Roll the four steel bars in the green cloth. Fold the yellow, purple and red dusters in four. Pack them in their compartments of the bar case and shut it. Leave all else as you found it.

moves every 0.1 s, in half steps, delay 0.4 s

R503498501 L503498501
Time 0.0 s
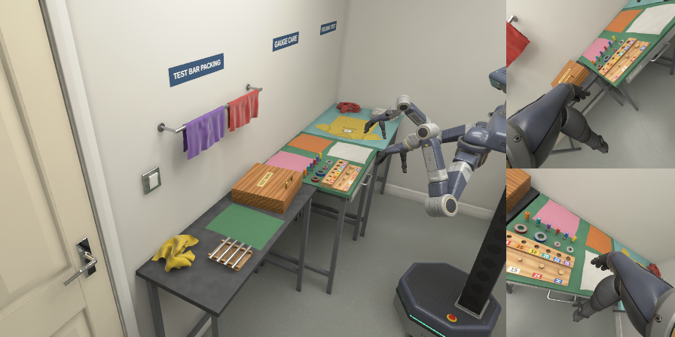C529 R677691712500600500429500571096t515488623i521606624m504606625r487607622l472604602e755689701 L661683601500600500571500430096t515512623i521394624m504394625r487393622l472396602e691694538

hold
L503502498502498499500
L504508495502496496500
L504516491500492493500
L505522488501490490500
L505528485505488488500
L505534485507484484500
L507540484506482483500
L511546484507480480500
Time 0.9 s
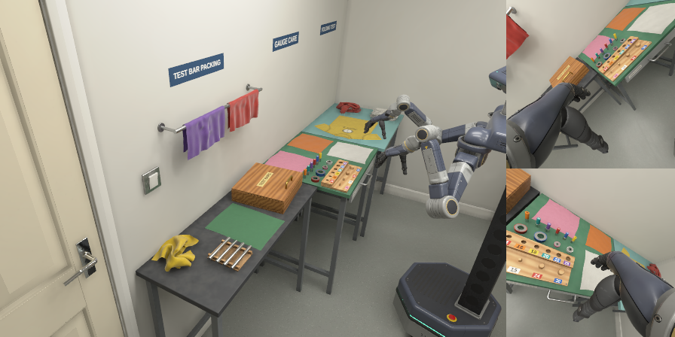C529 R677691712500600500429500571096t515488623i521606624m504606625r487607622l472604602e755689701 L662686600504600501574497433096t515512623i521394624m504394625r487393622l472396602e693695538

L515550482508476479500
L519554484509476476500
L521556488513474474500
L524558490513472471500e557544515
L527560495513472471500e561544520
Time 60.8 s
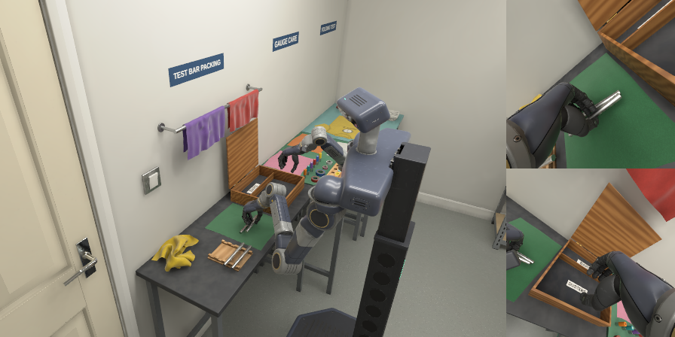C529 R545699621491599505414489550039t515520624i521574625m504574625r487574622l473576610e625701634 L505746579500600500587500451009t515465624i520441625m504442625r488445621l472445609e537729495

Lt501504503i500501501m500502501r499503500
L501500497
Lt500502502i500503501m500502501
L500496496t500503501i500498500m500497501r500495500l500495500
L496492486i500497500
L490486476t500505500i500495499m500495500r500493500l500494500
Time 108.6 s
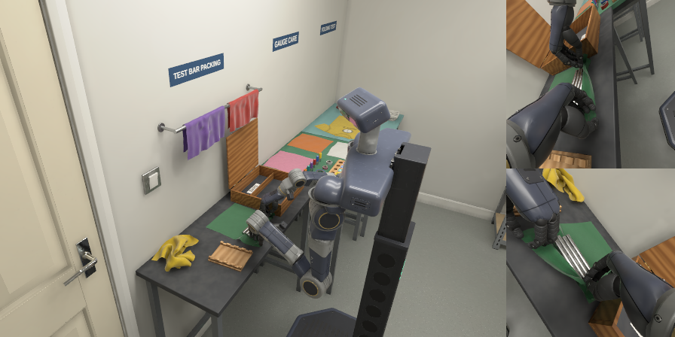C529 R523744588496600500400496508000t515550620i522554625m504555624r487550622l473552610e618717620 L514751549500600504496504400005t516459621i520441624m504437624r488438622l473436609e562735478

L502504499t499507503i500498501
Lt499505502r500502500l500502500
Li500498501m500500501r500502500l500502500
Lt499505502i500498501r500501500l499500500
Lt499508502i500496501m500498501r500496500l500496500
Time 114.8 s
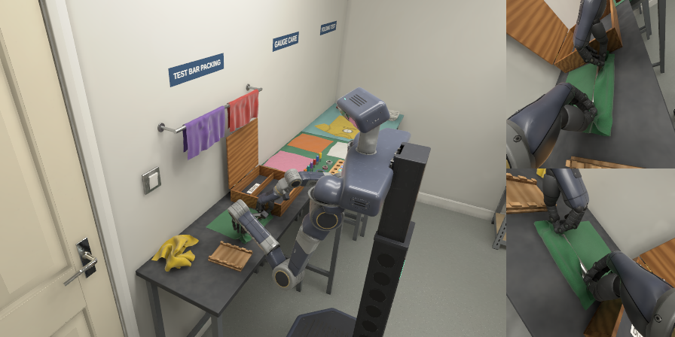C529 R519746591496600500400496508000t515550620i522554625m504555624r487550622l473552610e615717621 L495746559500600504496504400000t514451621i521446625m504448623r488450622l473448609e537731481

R496500500500502500500t501497501i499498499m500501500r500507500l499507500 L498498501t502501500i500502499m500497501r500493500l499494500
R496500500t500487504i500504500m500504500r501508500 L497500502t501512503i500497500m500494502r500492500l500495500
R493500504t500479505i500511501m500511501r501511500l500513500 L496500500t501520503i500490500m500490501r500486500l500488500
R491498505t501486504i500505501m500505501r500506500l500506500 L496498500t501512503i500496500m500495501r500495500l500494500
R491500505t500489501i499508500m500507500r500509500l500509500 L495498503t500512501i500492500m500492500r500492500l500492500
R490502506m500504500 L493498504r500496500l500494500
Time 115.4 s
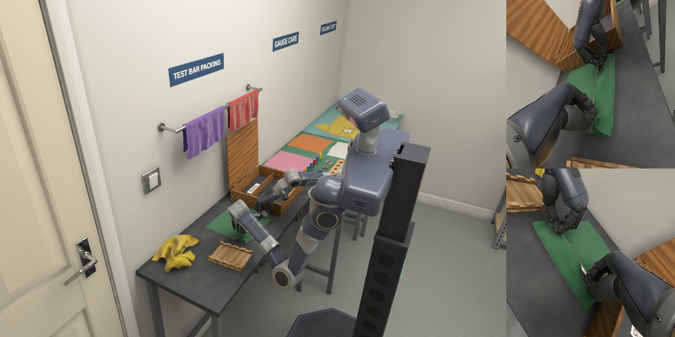C529 R518746591496600500401496509000t514548620i522555625m504555624r487554622l472556610e615717621 L495746559500600504496504400000t514452621i521444625m504447624r488446622l472444609e537731481

R488500507r500504500 L491498505m500495500
R484498509 L490500506
R483498510 L490498506
R483498510 L488496507
R483496510 L488494507
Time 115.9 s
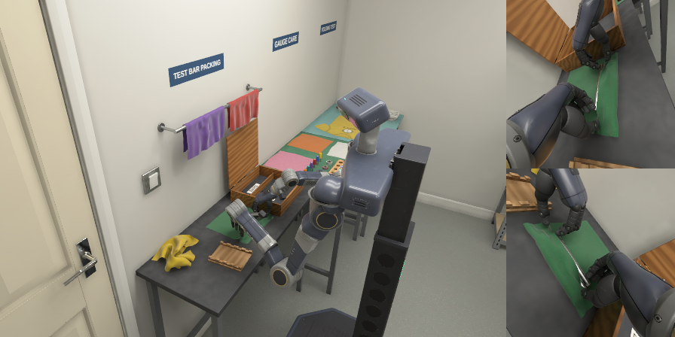C529 R515747593496600500401496509022t515528624i521565625m504566625r488566622l472568610e613716621 L493746560500600504496504400022t515472624i521435625m504435625r488434622l472432609e535730482

R483494510 L488490507
R484488509 L490484506
R488480507 L491480505
R491472505e484480516 L491476505
R493470504 L492474502
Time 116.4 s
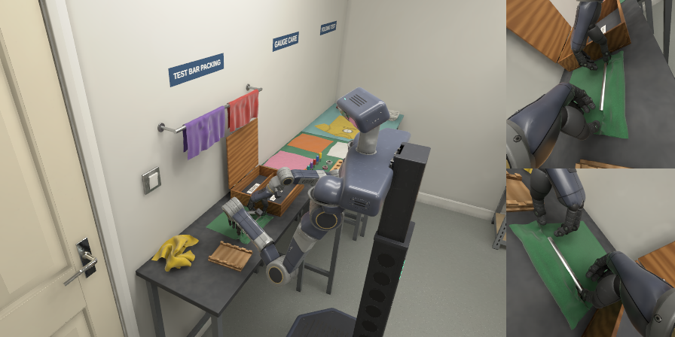C529 R510746596496600500401496509024t515528624i521566625m504566625r488567622l472569610e609715623 L489746562500600504496504400024t515473624i521434625m504434625r488433622l472431609e532728483

R497480502 L496482500
hold
R501498497
hold
L502500499
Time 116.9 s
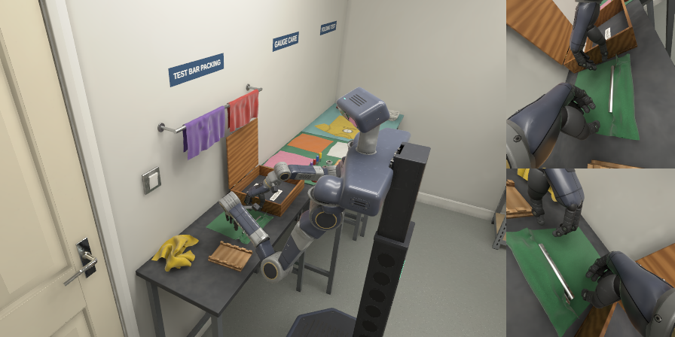C529 R506740598496600501401496509024t515528624i521566625m504566625r488567622l472569610e605711626 L486740564500600504496504400024t515473624i521434625m504434625r488433622l472431609e527726485

R495500503 L498500504502496499500
R486500508r500501500 L492500507500490500500r500499500
R478498513 L487498510500484500500
R471498514t500499500i500501500m500501500 L482498513500480500500i500499500m500499500l500499500
R468500517500498500500 L477498516500476500500
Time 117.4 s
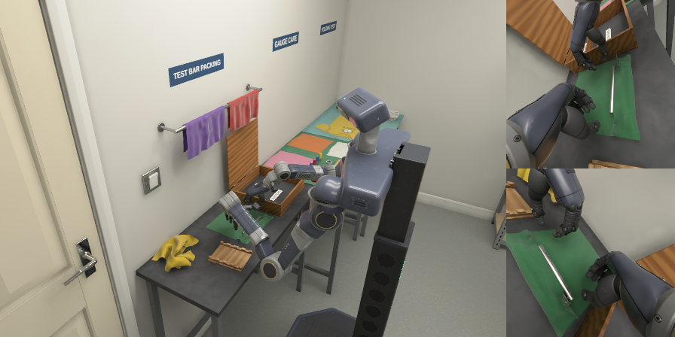C529 R506740598496600500401496509024t515527624i521566625m504566625r488567622l472569610e604710626 L486740564500600504497504400024t515473624i521434625m504434625r488433622l472431609e526726485

R466500518l500501500 L473500518500474500500t500501500
R465498519500500500500 L473500521500472500500
R466498518t500499500r500501500 L473500521498472501500r500499500
R468500517499500498500 L470500520498474501500
R469502518i500501500m500501500l500501500e471480506 L469500518500474500500i500499500m500499500l500499500
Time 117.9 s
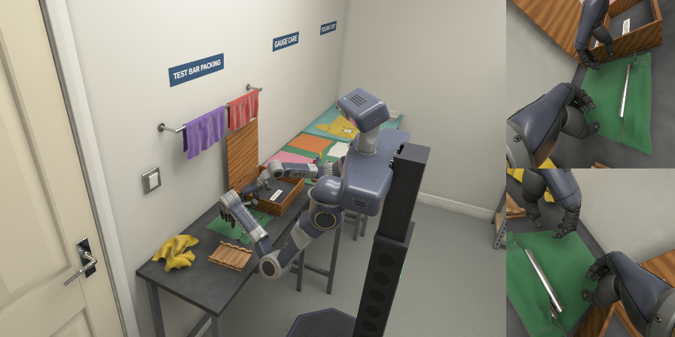C529 R499740602496600500400496509025t515527624i521567625m504567625r488568622l472569610e599708627 L481740568500600504515504401025t515473624i521433625m504433625r488432622l472430609e526725487

R471502517 L468502521500474500500
R471502514 L467502522500472500500t500501500
R470502516 L467500522500472500500
R472506516502500499500 L466502520500476500500
R476512514 L467510519498484501500
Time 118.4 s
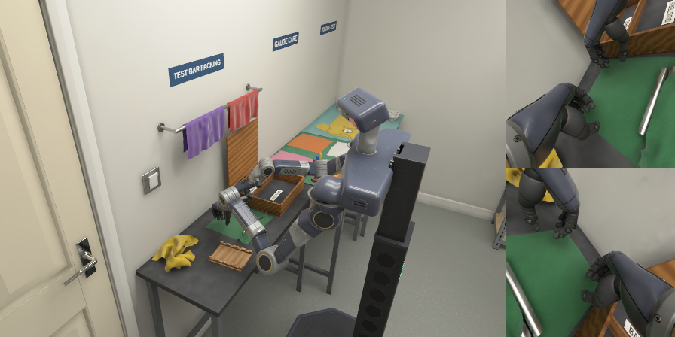C529 R489741607498600500400498509027t515526624i521568625m504568625r488569622l472570610e591703628 L472741574500600503539502408026t515474624i521432625m504432625r488432622l472430609e523723491

R481516511 L471518517
R486516508 L476520514501498502500
R490512506 L480516509
R497508502 L491508505
L498502501
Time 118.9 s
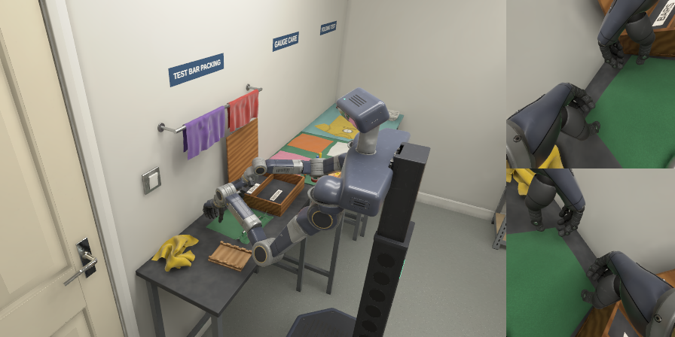C529 R481743611499600500400499509027t515526624i521568625m504568625r488569622l472571610e585701627 L463743580500600501557501418028t515475624i521432625m504432625r488432622l473429609e519719497

R502498499
hold
hold
R502502499 L503502498
R502504499 L503504498
R503508498 L503508498
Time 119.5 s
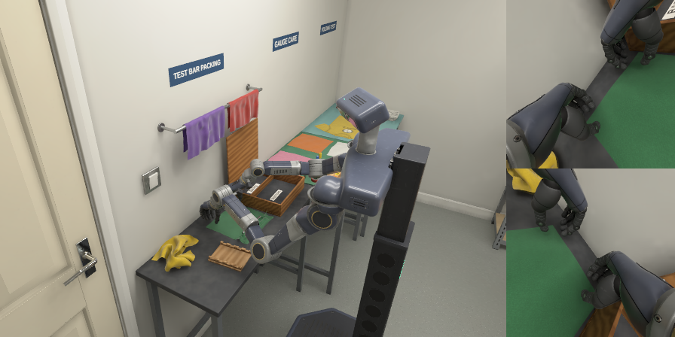C529 R479746613498600500400498509027t515526624i521568625m504568625r488569622l472571610e583701626 L459746582499600502557502418028t515475624i521432625m504432625r488432622l473429609e518717499

R503510498 L505510497e497498495
R503512498 L505512497
R503512498 L505510497
R503510498498500501500 L505510497
R503506498 L503506498498500501500
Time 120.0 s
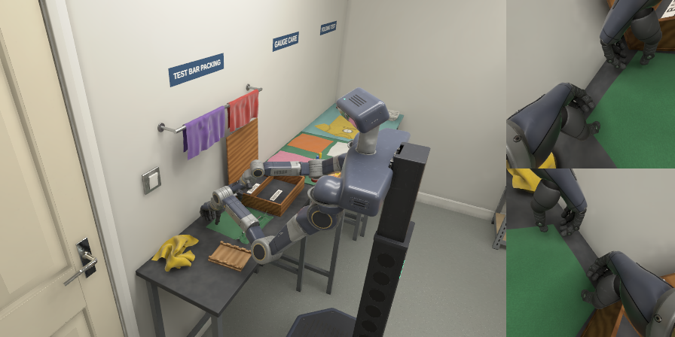C529 R479748613498600500400498509027t515526624i521568625m504568625r488569622l472571610e584702625 L460748581499600502557502418028t515475624i521432625m504432625r488432622l473429609e518718498

L502502499
hold
hold
R502500499 L502500499
R502502499 L502502499
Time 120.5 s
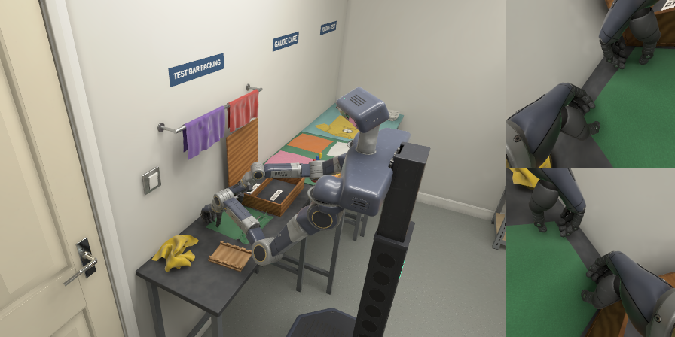C529 R480750612498600499400498509027t515526624i521568625m504568625r488569622l472571610e584703625 L460750581499600501557502418028t515475624i521432625m504432625r488432622l473429609e519718497

R502504499 L502504499
R501506497 L502506499
R501506497 L502506499
R502508499 L502506499
L502508499
R500506500t501499500
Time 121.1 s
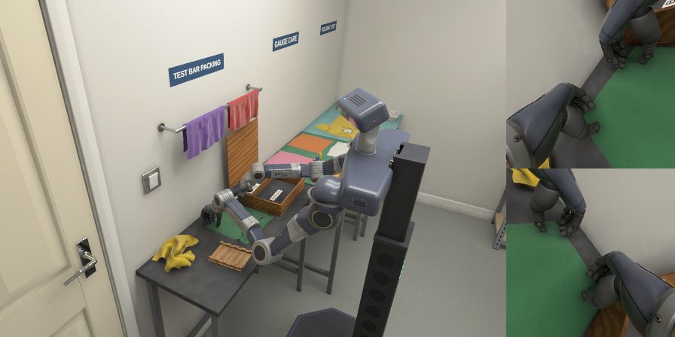C529 R480751612498600500400498509027t515526624i521568625m504568625r488569622l472571610e584703625 L460751581499600501557502418028t515475624i521432625m504432625r488432622l473429609e519718497

R502506499t501503500i500499500m500499500r500494500l500494500 Lt501497500i500501500m500501500r500505500l500505500
Rt502511498i500495499m500497499 L503508498t502486497i500506499m500504499
R503506498t503520494i500490497m501495498 Lt503476493i499512497m500506498
R503506498t503526491i500487496m501493498 L503506498t503474491i499513496m501507498r500502500l500502500
R505502497i500489497m500493499r500498500l500498500 L505504497t502483493i500510497m501506498r500503500l500503500
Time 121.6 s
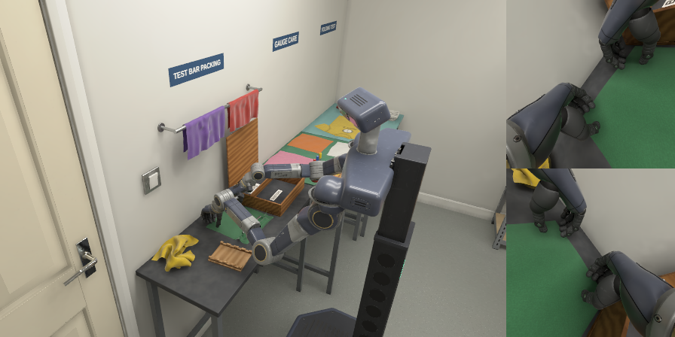C529 R480751612498600500400498509028t514526624i521568625m504568625r488568622l472570610e584703624 L460751581499600501557502418028t514475624i521432625m504432625r488432622l472430609e519718497

Rt501510496m500495499r500498500 Lt501492497m500505499r500504500l500504500
R505502497t498483507i500505503m500502502r500501500l500500499 L506502494t498517507i501495503m499498503r500500499l500501500
R504502495t499489506i500504502m500503502r500497500l500497500 L507504496t499512506i500496502m500496503r500502500l500502500
R504504495t500498502i500499500m500500501 L505506497t500501502i500501500m500500501r500503500l500503500
R504506495t500497502i500503501m500502501r500496500l500497500 L505508497t500503501i500497501m500499501r500503500l500502500
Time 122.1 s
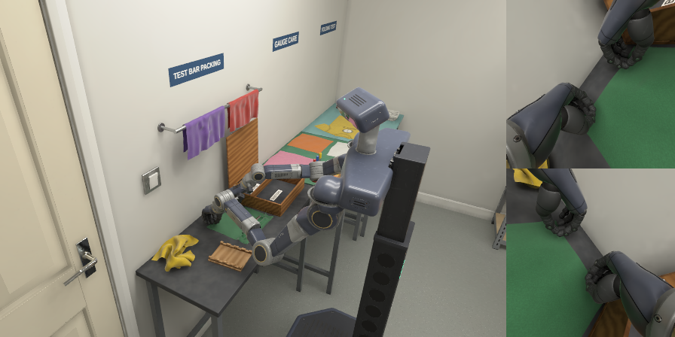C529 R480751612498600500400498509000t517549618i521558623m504560623r488562622l472564610e585704624 L461752581499600501557502418000t517451617i521442622m505440622r488438622l473436609e519719497

R504506495t500504499i500498500m500499500l501498500 L505510497t501493498i500502500m500502500r500502500l500502500
Rt501511495i499494498m500497499 Lt501485494i499507498m500504499r500501500
R504506495t503520491i499488496m500494498r500499500l500499500 L507508496t502479491i499510496m500505498
R505506497t502517492l500499500 L507508496i499509497m500504499r500501500l500501500
R507504496t502509497i500494498m500499500r500499500 L507508496i500510497m500503499r500502500l500502500
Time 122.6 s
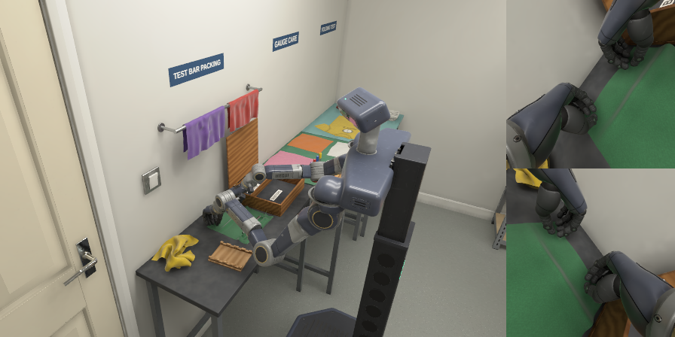C529 R481751611497600500400497509004t516541622i521559624m504561624r488558622l472560609e585704624 L461751581498600502557502418004t516459622i521441624m504440624r488442621l473439609e520719497

Rt500489505i501500502m500500503l500499500 L507508496
R504506495t500492505r500495500l500494500 Lt500509505i501500501m500501502r500505500l500505500
Rt500495503i500499501m500498501r500495500 L505508497t500508505i500500501r500505500l500505500
Rt500501501i500496500m500496500r500494500l500494500 Li500501501m500502502r500505500l500505500
R503508498t500502501i500495500m500496500r500494500l500494500 Lt500500502i500502501m500503501r500505500l500505500
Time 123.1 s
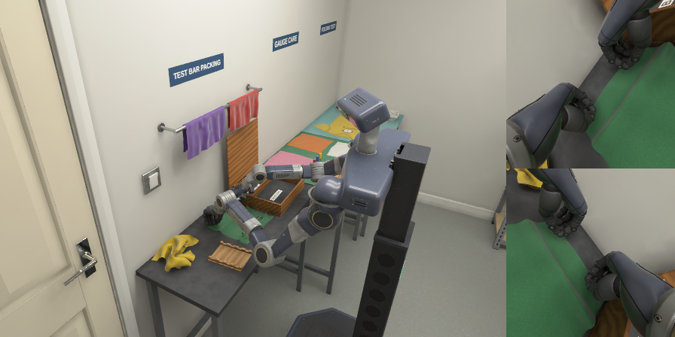C529 R482751611497600500400497509000t515549620i521557624m504557623r488557622l473559609e586705624 L462751581498600502557503418000t515450619i521443624m504445623r488444621l473442609e520720496

R502506499t500503501m500496500 Lt500499501i500503500m500504500r500505500l500505500
Rt500503500i500494499m500495500 L503510498t500498501i500504500m500505500r500503500l500503500
Ri500493499m500495500 L503510498t500498500i500505500m500505500
Rt500504499 L502508496i500506500m500505500
Rt502515495i499491497m500497498 Li500507499
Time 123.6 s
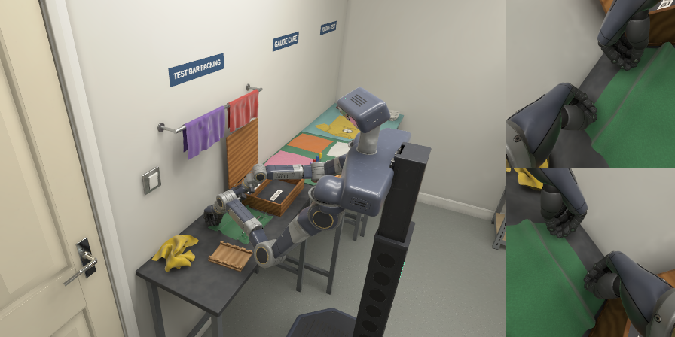C529 R482751611497600500400497509000t515544625i521554626m504553625r488548622l472550610e586705624 L463751581498600502557503418000t515455624i521444625m504448625r487452622l472450610e520720496

R503506498t503526490i498487495m500496497 Lt500495499m500502499
Rt504533485i497483492m501493495 L502508496t501484495i499509497m501504498
Lt503474489i498514494m501507496
Lt504468485i498518492m501509495
Rt504528486i495486493
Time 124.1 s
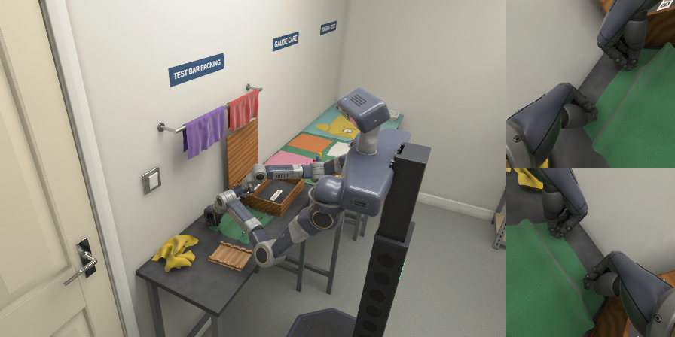C529 R482751610498600500400498509000t514546625i522552626m504549625r488547622l472549610e586705624 L463751581498600502557503418000t515457625i522447626m504451626r488453622l472451609e520720496

Ri495487494 L501506497
hold
Ri498485493
hold
R501506502
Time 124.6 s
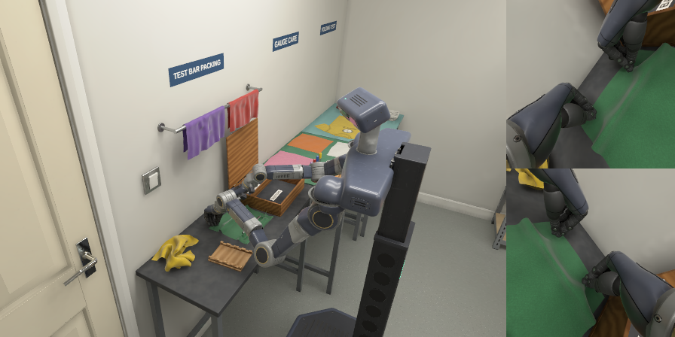C529 R482751610498600499400498509000t514549624i523549625m505549625r488547622l472549610e586705624 L463751581498600502557502418000t513453624i517446626m504452625r488453622l472451609e520720496

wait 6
R504498500501500497500 L501500495
R506492499 L503492494499500498500
R505482497502500499500m500492496 L506482494
R508472493 L509472495
R511466491 L512468493
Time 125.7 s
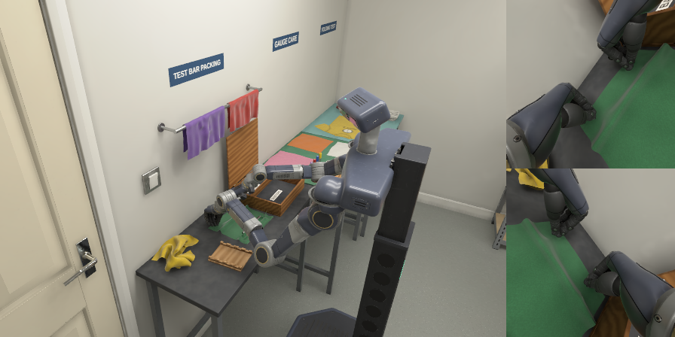C529 R482751610498600500400498509000t512549624i519550625m504550625r488547622l472549610e586705624 L463751581499600502557502418000t513453624i517445627m504452625r488453622l472451609e520720496

R514466492 L512466493
R512470493t504496501i502501500m501500500r500503500l500502500 L512468493t502503500i504504499m500497500r500496500l500497500
R510474494t504494501l500504500 L512472493t501506499i504503499l500496500
R510478494r500503500 L510478494
R509482495t502499499i500498499 L507484496t500502499i501503499
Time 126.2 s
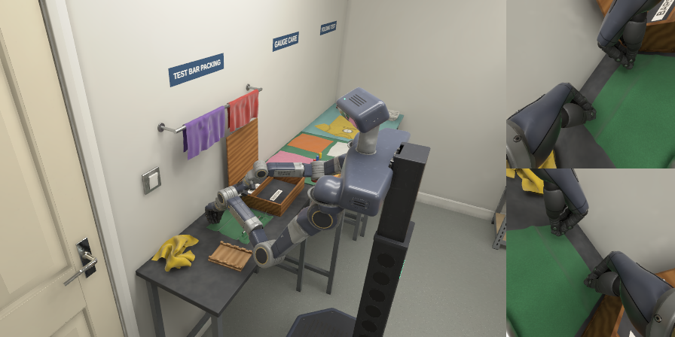C529 R484745609499600501400499509000t511550623i519550625m503550625r488547622l472549610e586704625 L465745579499600501557502418000t513452624i517445627m504452625r488453622l472451609e520720496

R505490497t501497500i500499500 L505492497t500497499i500504499
Ri501499500 Lm500501500
Rt501498499m499500500 Lt501496499
hold
Rm499501501
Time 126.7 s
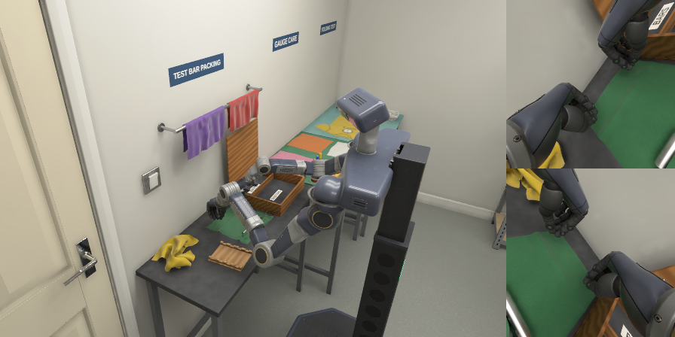C529 R486739608499600501400499509000t513548623i522551625m503551625r488551622l473552610e587703627 L467739578499600501557502418000t514458623i521448626m504450625r488449622l473447609e520720496

Ri501501501
R499498498t500496501i501503501m499503501r500501500l500502500 L500498500t501499499i500501499m500500499r500499500l500499500
R498500501t500492501i501506501m499505500r500504500l500505500 L497498499t501503500i500497500m500497500r500496500l500496500
R498500501t500488501i500508501m499508501r500505500l500507500 L496500500t500508500i500493500m500493500r500493500l500495500
R498502501499500503500t501492501i501508501m500505500r500505500l500504500 L496502500501500502500t500507500i500495500r500495500l500495500
